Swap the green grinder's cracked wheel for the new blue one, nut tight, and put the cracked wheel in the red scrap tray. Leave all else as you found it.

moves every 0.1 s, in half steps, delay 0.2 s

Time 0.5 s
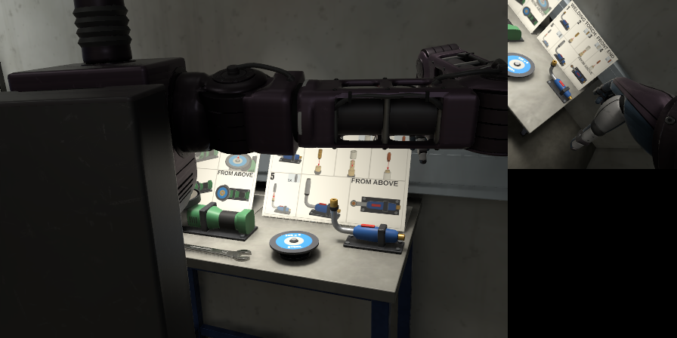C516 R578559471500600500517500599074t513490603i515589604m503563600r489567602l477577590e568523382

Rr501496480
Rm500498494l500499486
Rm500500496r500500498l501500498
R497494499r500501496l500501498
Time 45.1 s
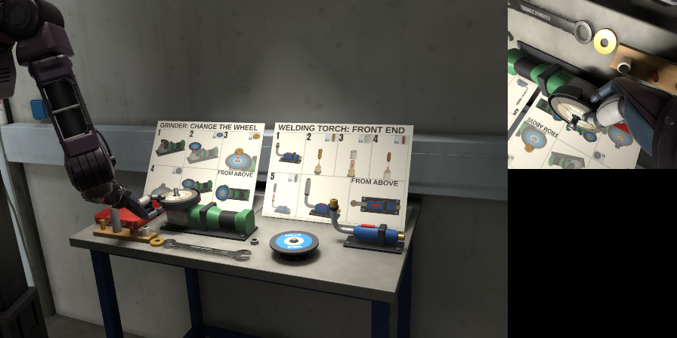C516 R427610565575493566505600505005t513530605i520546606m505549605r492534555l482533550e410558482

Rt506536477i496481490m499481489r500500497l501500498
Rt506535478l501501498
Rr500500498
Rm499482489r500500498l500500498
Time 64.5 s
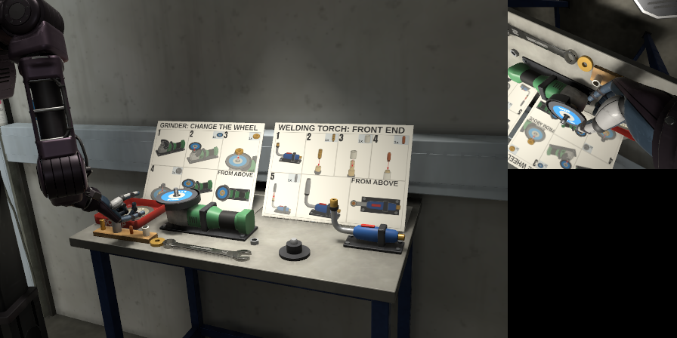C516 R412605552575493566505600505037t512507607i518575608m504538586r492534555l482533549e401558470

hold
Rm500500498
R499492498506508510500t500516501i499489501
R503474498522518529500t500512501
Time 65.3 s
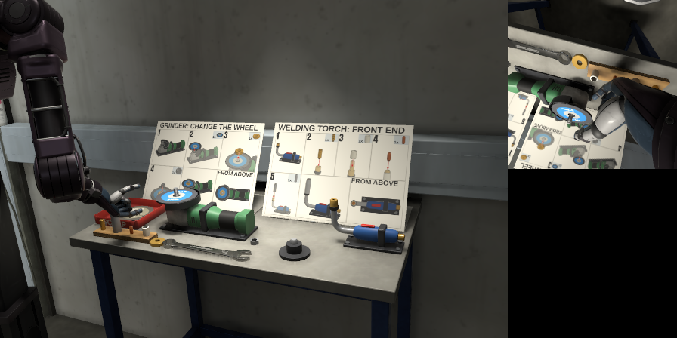C516 R413601551583499556488597519043t513502604i512578605m505537563r492534555l482533549e401556466

R508472498532532549500t501521497i501481498m500500498r500500499l500500499
R508474498529534548500t500494499i499507499m500500501r500500501l500500501
R507478496527536549500
R510484497527536549500e511492487
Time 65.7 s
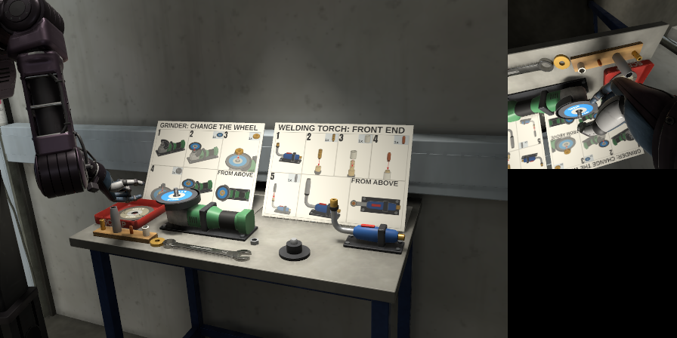C516 R415595549590520538463580547024t513514605i513565606m505537561r492534555l482533549e404554462

R511488496527536549500i500504500e523492488
R514492496525536550500e512492488
R512496497521538550500
R511500496518538550500
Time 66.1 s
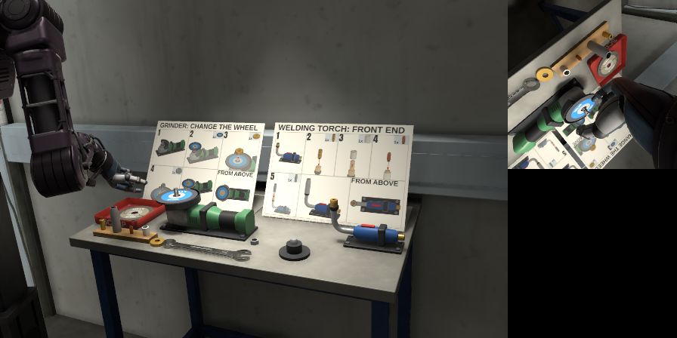C516 R417592548586547521454553571034t513507604i512571605m505537562r492534555l482533550e405553459

R511504496518538550500e504494491
R514508496518540550500e518492491
R516514495517542551500e515492493
R516520495514542550500
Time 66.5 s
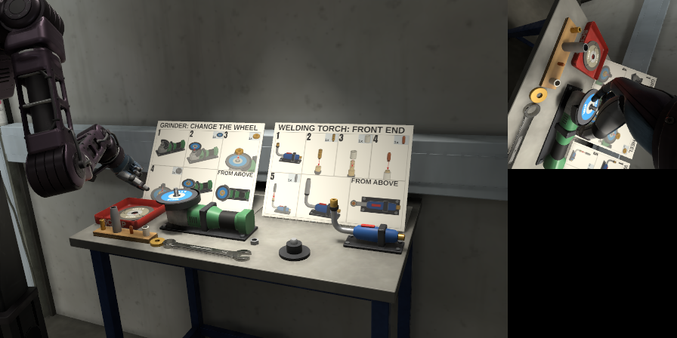C516 R420593546567574508462524589035t513507604i513571605m505537562r492534556l482533550e405552457

R513524494512542551500
R513528494509542550500
R515534493508542549500e518496499
R516538495507544550500e522494498
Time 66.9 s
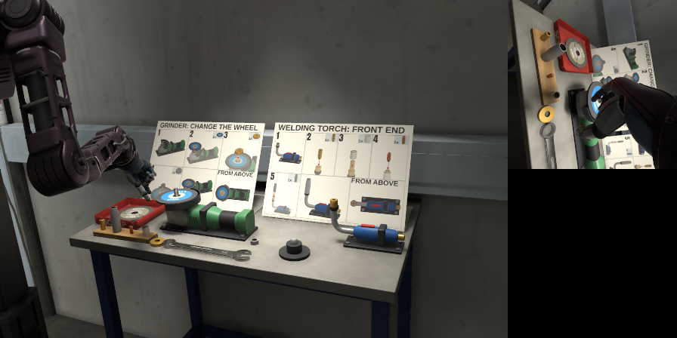C516 R422597545536593501487504599035t513507604i513571605m505537562r492534556l482533550e406551456

R513544494505534539500e511498503
R506546499502516520500e497504507
R498552501
R497562502
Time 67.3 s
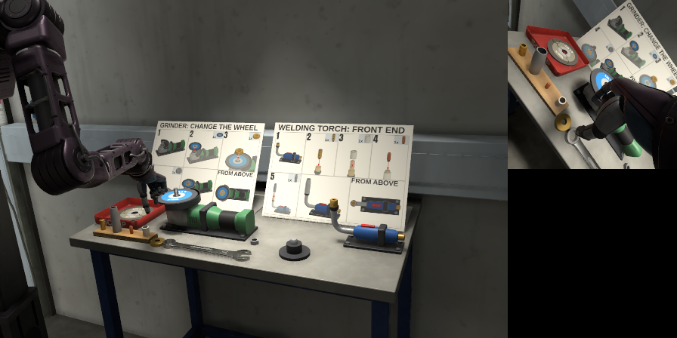C516 R425605543502600500515500599035t513507604i513571605m505537562r492534556l482533550e408550456

R498562501
R498550501
R498532501
R498514501
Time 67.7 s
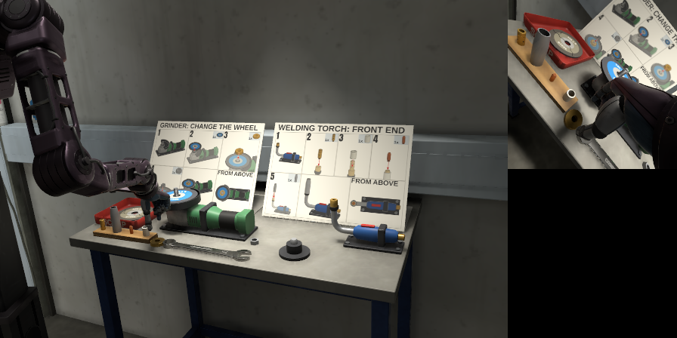C516 R425618543500600500517500598035t513507604i513571605m505537562r492534556l482533550e407552459

hold
hold
R498500501
hold
hold
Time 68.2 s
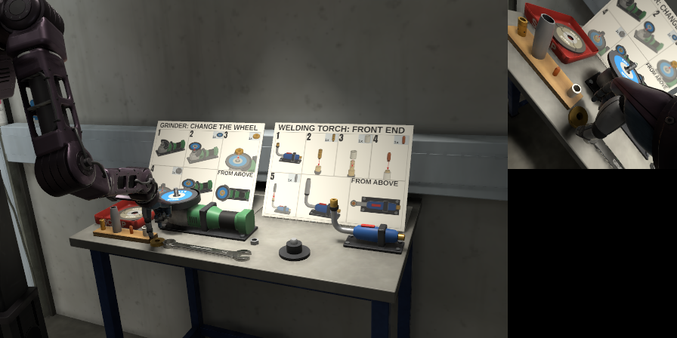C516 R425622543500600500517500599035t513507604i513571605m505537562r492534556l482533550e407553460

hold
R498518501
R497536499
R497538499
R498530501
R499518503
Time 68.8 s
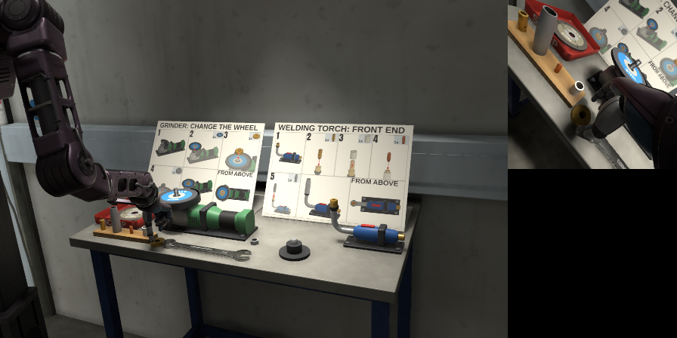C516 R425626543500600500517500599035t513507604i513571605m505537562r492534556l482533550e407553462

hold
hold
Rt500506500i500494500
hold
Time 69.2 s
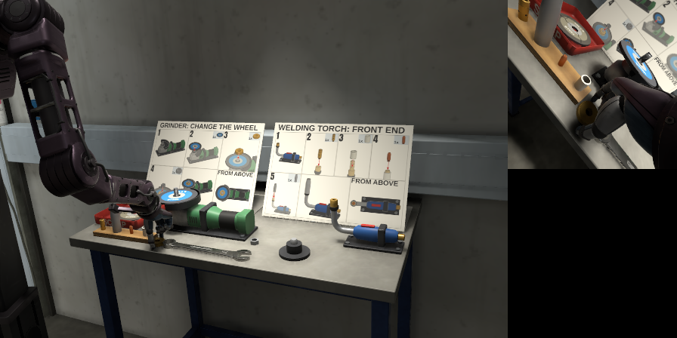C516 R425630543500600500517500599035t513507604i513571605m505537562r492534556l482533550e407554464

hold
Rt500504500i500495500
Rt500504500i500495500
hold
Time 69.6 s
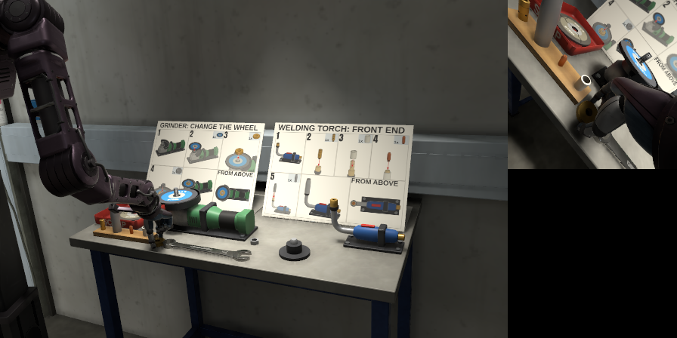C516 R425630543500600500517500599027t513512604i513566605m505537562r492534556l482533550e407554464

Rt500504500i500501500
Rt500503500i501496500
Rt500508499i501491499m500500498r500500498l500500498
Rt500511498i501486497m500500497
Rr500500497
Rt501513498i501487497m500500497l501500498
Rm500500497r500500498
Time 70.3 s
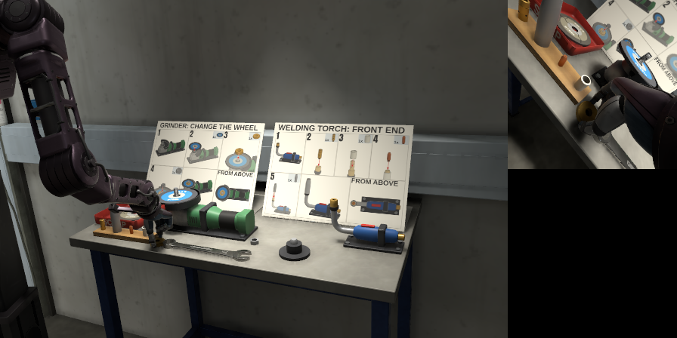C516 R425630543500600500517500599022t513515604i513562605m505537561r492534554l482533549e407554464

Rr500500498l501500498
Rm500500497r499500498l500500498
R498496501
R498476501m500500498r500500498l500500498
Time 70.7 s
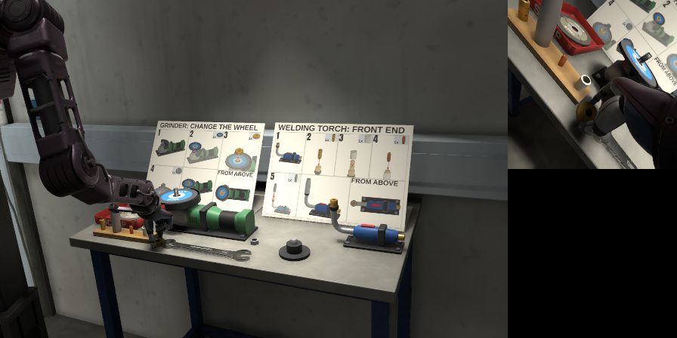C516 R425630543500600500517500599022t513515604i512561605m505537557r492534552l483533547e407554464

R498450501m500500498r500501498
R498420501
R499396503
R502384508i502488498m500501499r500501498l500501499
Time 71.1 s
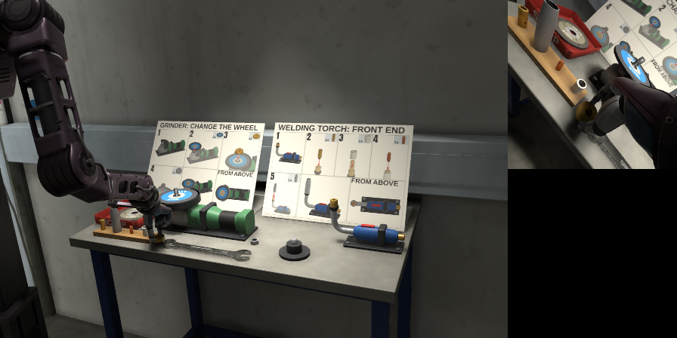C516 R425625543500600500517500599022t513515605i512561605m505537555r492534549l482533544e407553461

R505384520
R518416552
R529456583e535524574
R536486602
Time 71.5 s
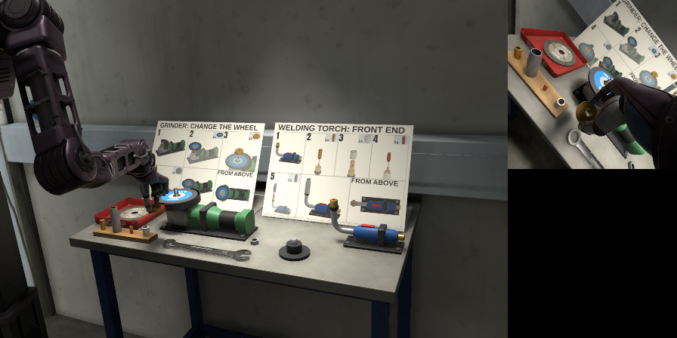C516 R425602545500600500517500599022t513515605i513562605m505538553r492535548l482534543e410550457

R536500602
R531504586
R522502564
R510500536
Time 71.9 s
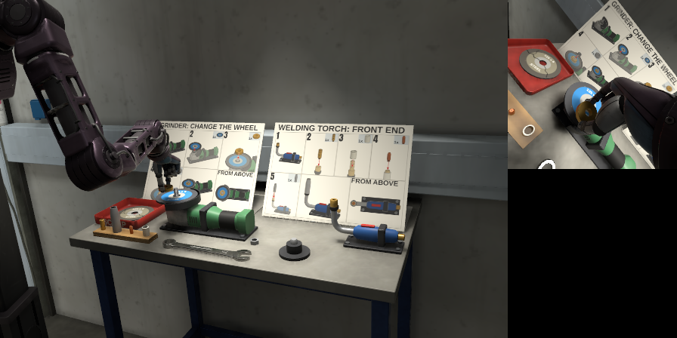C516 R432597564500600500517500599022t513515605i513562605m505538553r492535547l482534543e417555475

R501500513
hold
hold
hold
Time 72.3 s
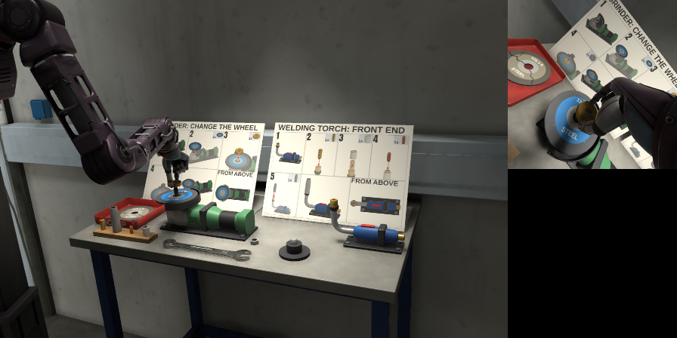C516 R436597573500600500517500599022t513515605i513562605m505538553r492535547l482534543e420555484

R498498501
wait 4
R499498498
hold
hold
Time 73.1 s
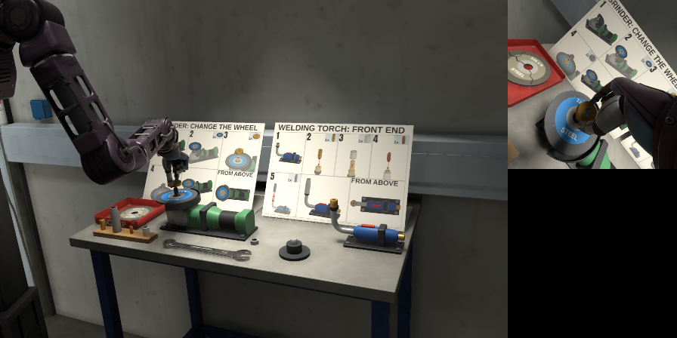C516 R436597573500600500517500599022t513515605i513562605m505538553r492535547l482534543e420555484

hold
R498510501
R499520503
R499524503
R498524501
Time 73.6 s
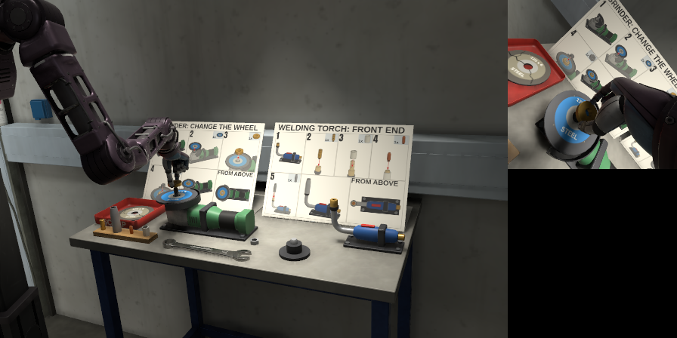C516 R436598572500600500517500599022t513515605i513562605m505538553r492535547l482534543e420555484

R497526499
R497526499
R498516501
hold
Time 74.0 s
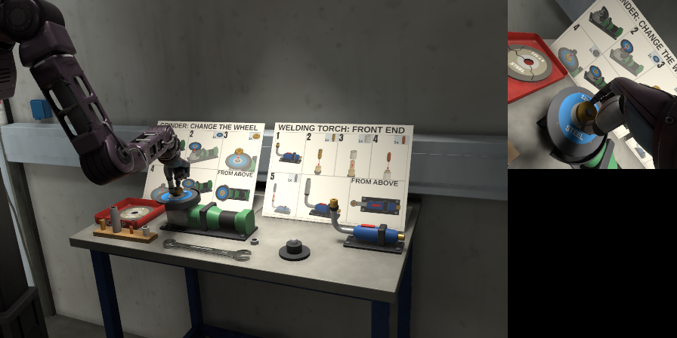C516 R436604573500600500517500599022t513515605i513562605m505538553r492535547l482534543e419556485

hold
Rt501510498i500491498l500501500
Rt500503500i500497500
R497500499t500499500i500501500l500499500
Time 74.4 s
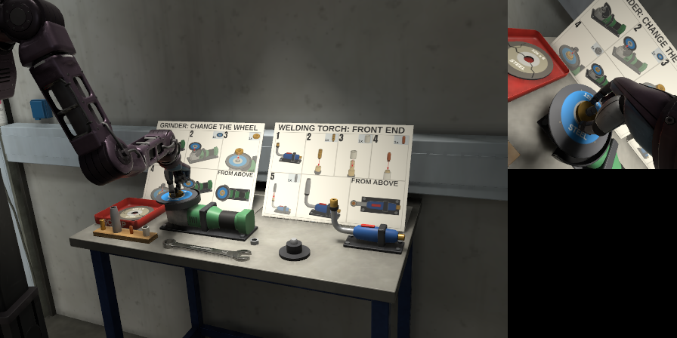C516 R436606573500600500517500599022t513515605i513562605m505538553r492535547l482534543e418556485

Rt500497500i501503500l500499500
Rt500495500i501505500
Rt500493500i500507500m500499504r500500503l500499503
Rt500496500i500505500m500499506r500499503
Rm500499506r500499506l501499505
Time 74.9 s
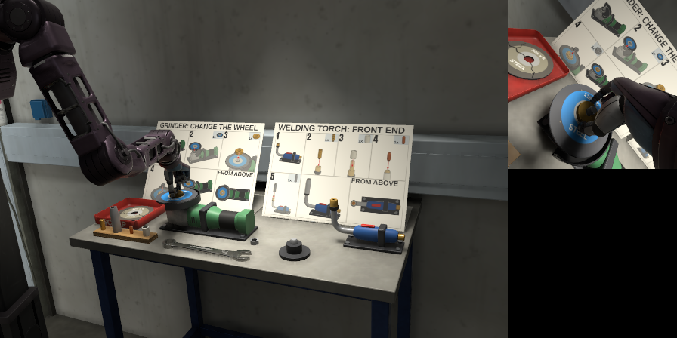C516 R436606573500600500517500599026t513512605i513565605m505538553r492535547l482534543e418556485

R500494500m500500505
R500468500
R508444493500502500500t500505500i500495500m500500503r500499503l500500502
R539452472500512500500
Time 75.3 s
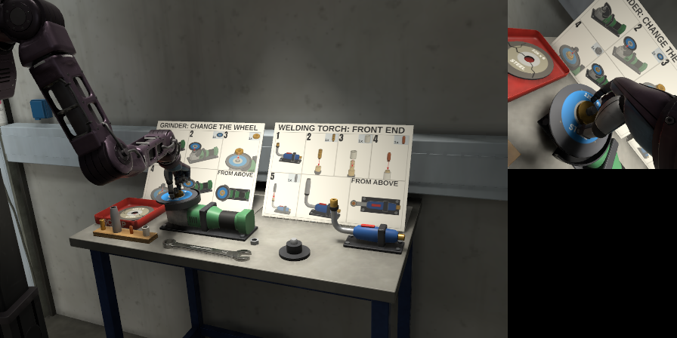C516 R436605573500600500517500599032t513508605i513570605m505537560r492534553l482532548e418556485

R574472448500524500500
R594488432500530500500t500504500i500496500
R601494428500530500500
R606500424499522498500t500507499i500492499m500500498r500501498l500501499e524476458
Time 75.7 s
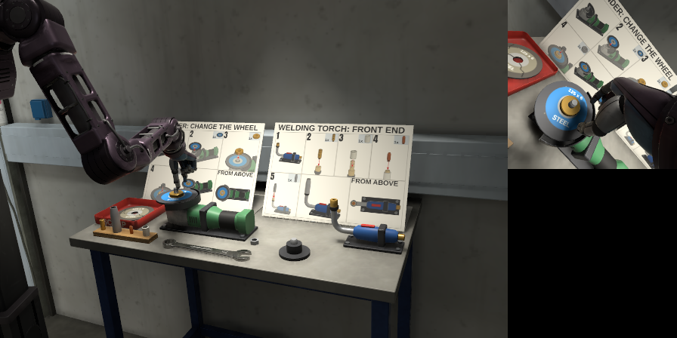C516 R444597567500600500526500597026t513513605i513566605m505537562r492533555l482532550e422554480

R606504427499514498500t500502500i500498500m500500499r500501500l500501500
R604508428t500506499i500494499m500500499r500500499
R604510428t499498500i499503500m500500501r500500501
R602518429
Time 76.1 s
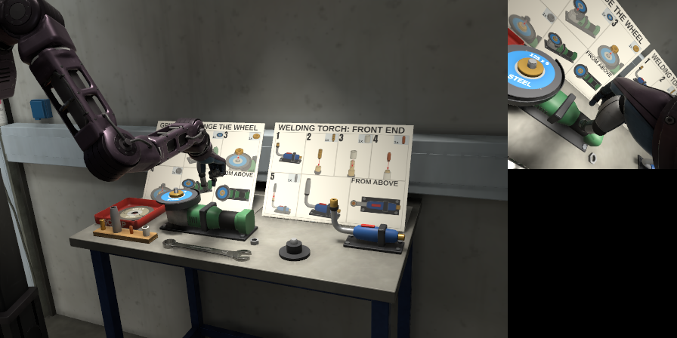C516 R467596551500600500541500591018t513518604i513560605m505537561r492534554l482533549e428549471

R593532437
R561568458
R526598482
R503596498
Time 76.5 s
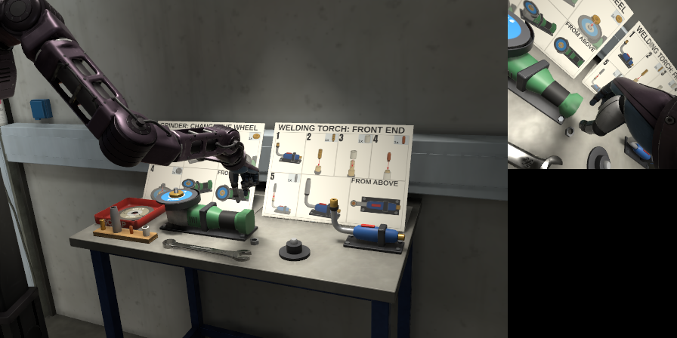C516 R489601537499600500542500591020t512516604i512562605m505536562r492534555l482533550e438540467

R495574503
R495544503
hold
hold
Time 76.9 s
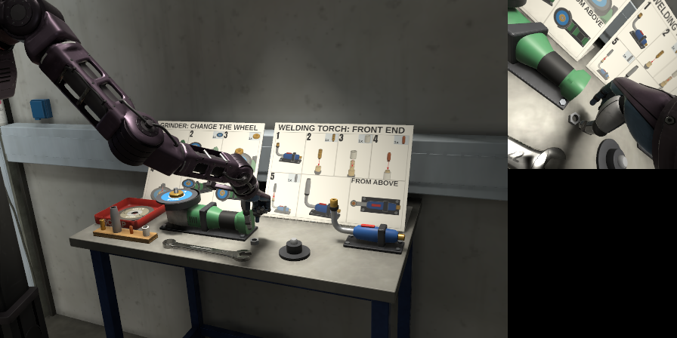C516 R492619534500600500542500591021t512516604i512563605m505536562r492534555l482533550e438544477

R496500500
hold
hold
R498498501
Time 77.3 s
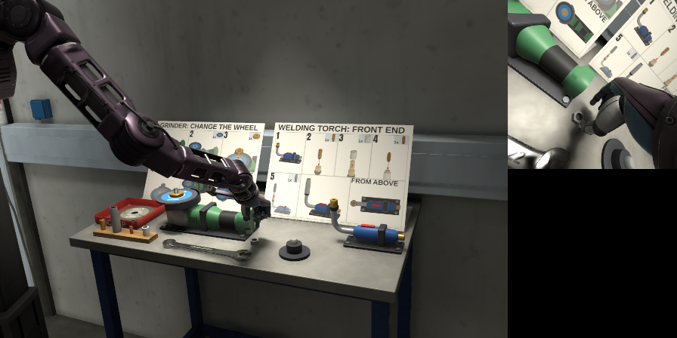C516 R492622534500600500542500591021t512516604i512563605m505536562r492534555l482533550e437544479

hold
R498500501
R498518501
R497534499
R498538501
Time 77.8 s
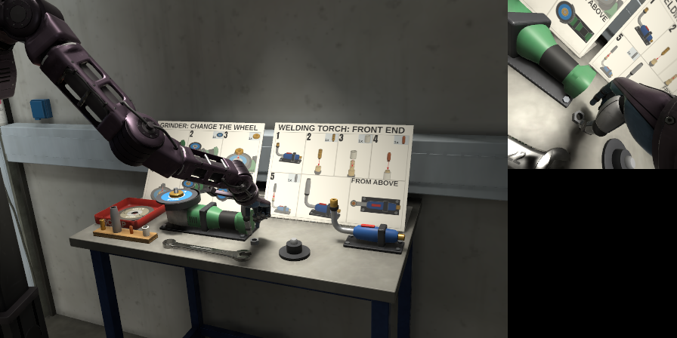C516 R492622534500600500542500591021t512516604i512563605m505536562r492534555l482533550e437544479

R498530501
R497516502
hold
R497500499
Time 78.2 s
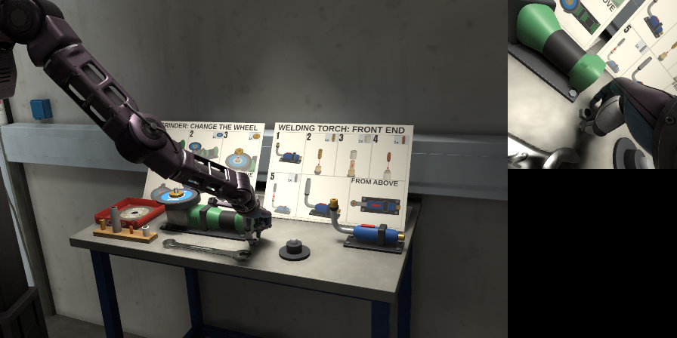C516 R492630534500600500542500591021t512516604i512562605m505536562r492534555l482533550e437546488

Rt500505500i500496500
hold
Ri500496500
Rt500504500i500496500
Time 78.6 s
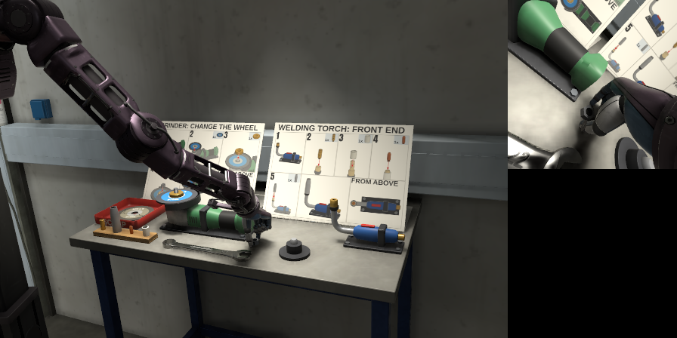C516 R492630534500600500542500591018t512518604i512561605m505536562r492534555l482533550e437546489

Rt500503500i500496500
Rt500503500i500496500
Rt500503500i500496500
Rt500503500i500496500
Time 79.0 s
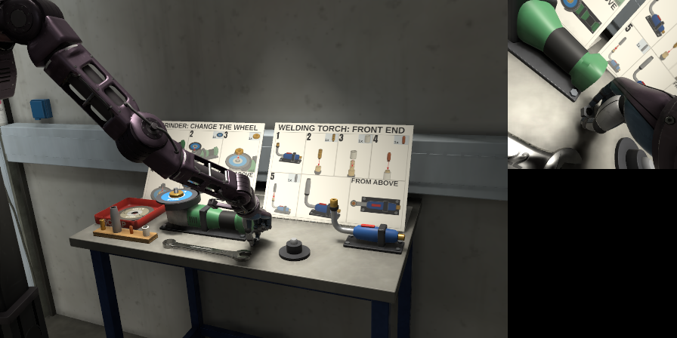C516 R492630534500600500542500591012t513522604i513557605m505536562r492534555l482533550e437546489

Rt500501500i500498500
Rt501505498i501494498m500500499r500500499
Rt501510497i502490497m500500497r500500497l500500498
Rt501511497i502489497l501500498
Rt501512497m500500497
Rm500500497r500500498l501501498
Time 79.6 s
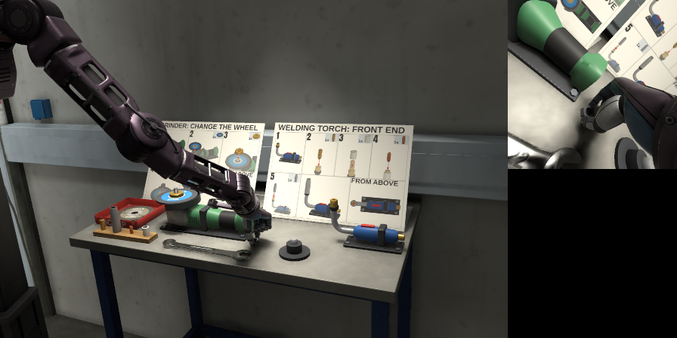C516 R493630534500600500542500591009t513524604i513554605m505537561r492534554l482533549e437546489

Rr500500498l500500498
Rt501511497m500500497r500500498
Rr500500498l500500498
R498494501
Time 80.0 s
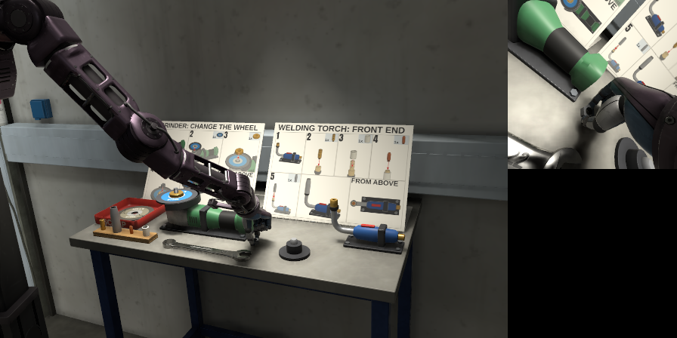C516 R492630534500600500542500591008t513524604i513554605m505537557r492534551l482534546e437546489

R498474501m500500498r500500498l500501498
R497448499
R496418498
R496394500i501489496m500501498r499501499l500501499e509474418
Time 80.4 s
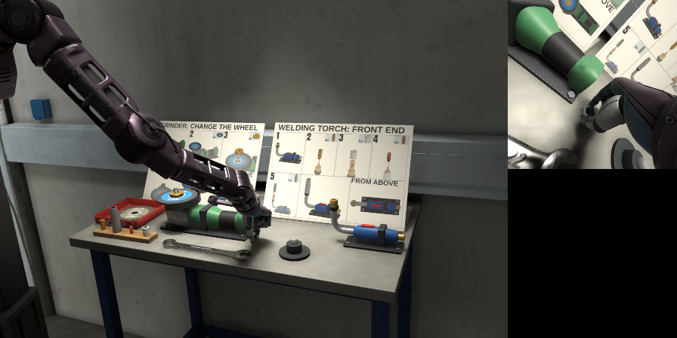C516 R493627534500600500542500591008t513524604i513554605m506537555r492534549l482534544e437546486

R491382505
R482384513
R449416535
R416454558i502489497r500501499
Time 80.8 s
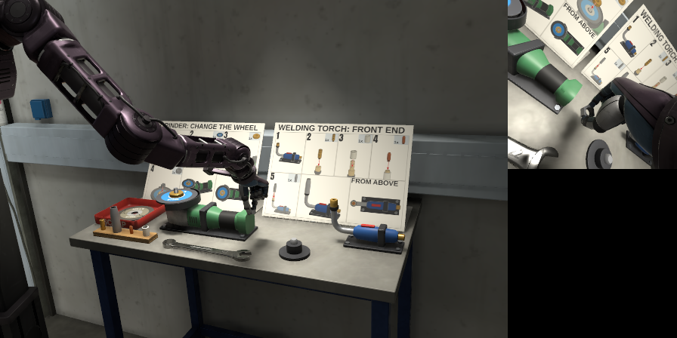C516 R492605534501600500542500591009t513524604i513554605m506538553r491535548l482535543e439540469

R398482571
R395492575
R396496572501492502500
R398498571501482502500e471530536
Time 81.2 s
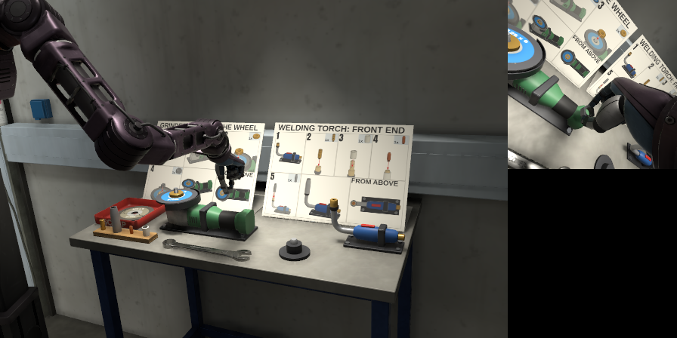C516 R474596546500600500542500591009t513524604i513554605m506538552r491536547l482535543e435542466

R402502566500462500500e496514535
R407506563500442500500e523496535
R412506560500432500500e540486539
R417506557501432502500e541484548
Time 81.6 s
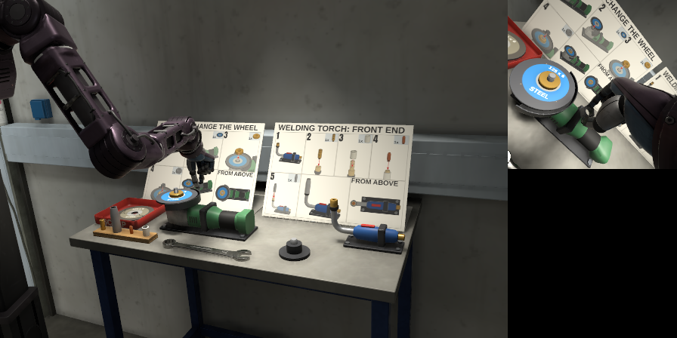C516 R453596560501600500524500597009t513524604i513554605m506538552r491536547l482535543e429549473

R434504545501444502500e530488545
R452502533501460502500
R475500517501478502500
R490500506
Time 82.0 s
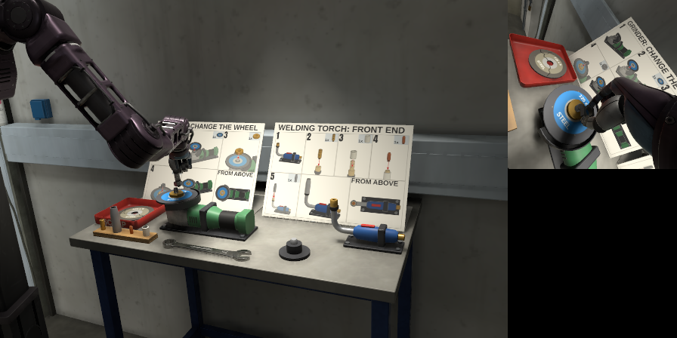C516 R438597571501600500480500598009t513524604i513554605m506538552r491536547l482535543e436546482

R496500500500498500500
hold
hold
R498498501
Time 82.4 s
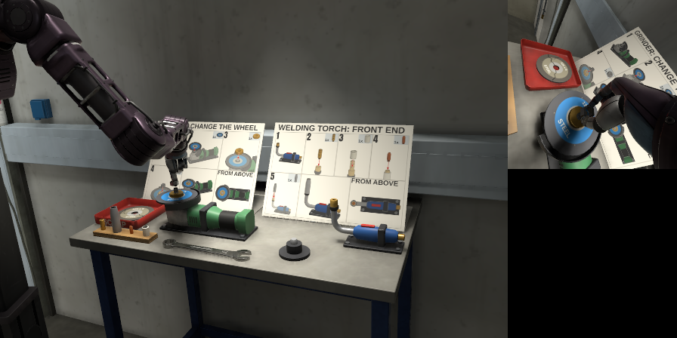C516 R436597572500600500474500596009t513524604i513554605m506538552r491536547l482535543e437546485

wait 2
R500508500
R501518502
R499520503
R498516501500504500500
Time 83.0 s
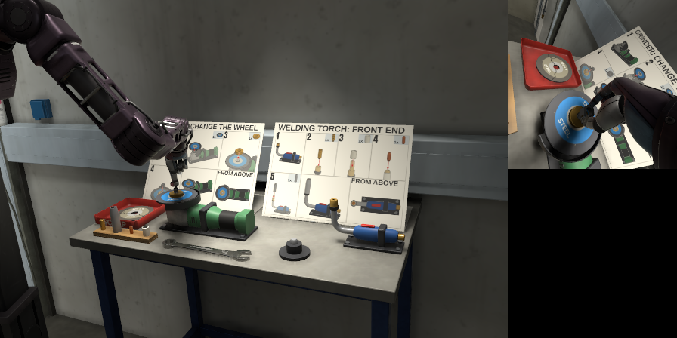C516 R436598572500600500474500596009t513524604i513554605m506538552r491536547l482535543e437546485

R497510499500522500500
R497502499500542500500
R497498499500552500500
R497500499500554500500
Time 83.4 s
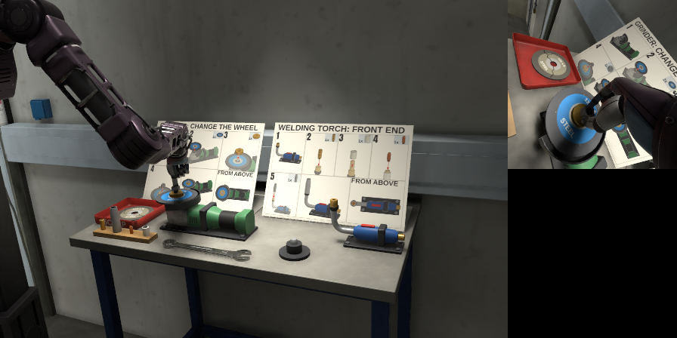C516 R436601573500600500484500599009t512524604i513554605m506538552r491536547l482535543e434548485

R498500501499554498500
R498498501499554498500
R498498501499554498500
R497500499500550500500t503508498i501492498
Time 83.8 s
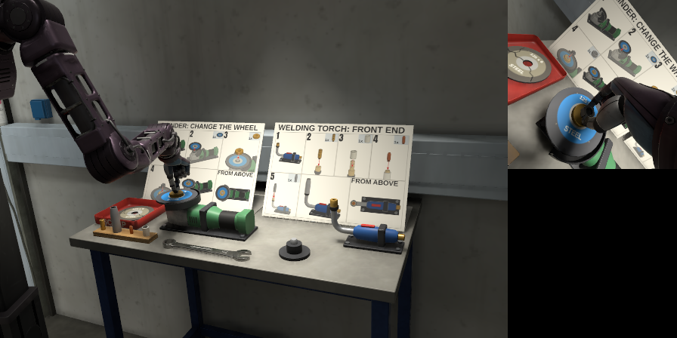C516 R436601573500600500523500597009t512524604i513554605m506538552r491536547l482535543e422555484

R497500499500532500500t501503499i500497499e462510511
Rt500499500i500501500
R498500501499502498500t500498500i500502500
Rt500498500
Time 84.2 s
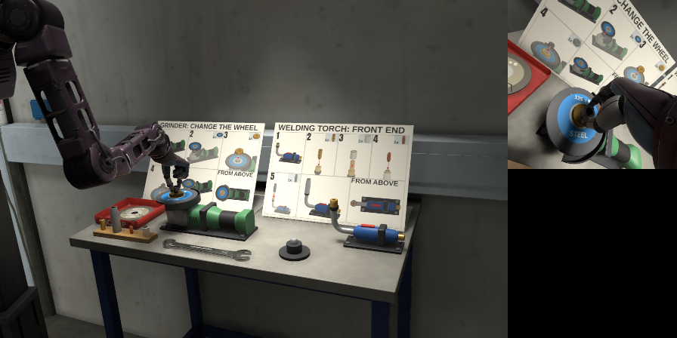C516 R436601573499600500549500587010t512524604i513555605m506538552r491536547l482535543e409559487

hold
hold
Rm500500502r500500501l500499501
Ri500501500m500499505r500498503l500500502
Rt501499500m500498506r500499505l500499503
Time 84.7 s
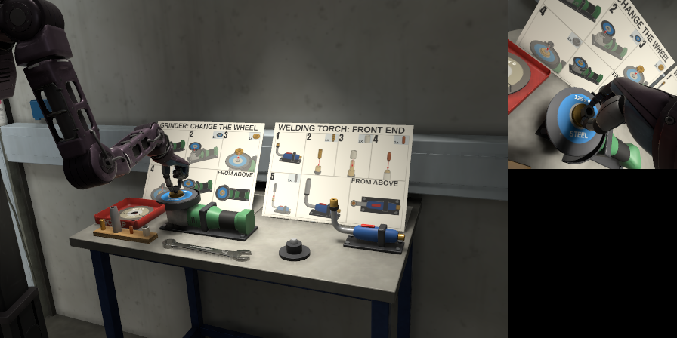C516 R436602573500600500550500587013t512522604i513557605m506538552r491536547l482535543e409559487

Rm500499506r500499503l501498505
R496498500m500500505r500500502
R477498500r500500502l500500502e502500492
R466498497l500500502e505498485
